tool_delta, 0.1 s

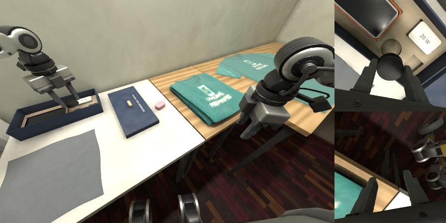R 239 288 206, 0 100 0, -20 0 -98, 45. L -391 290 342, 0 100 -1, 48 1 88, 42. Base. Head -6 46. Camera 382, 0 72 70, 100 0 0

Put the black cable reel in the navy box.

R500500500 L512500501500501495490 B500500500
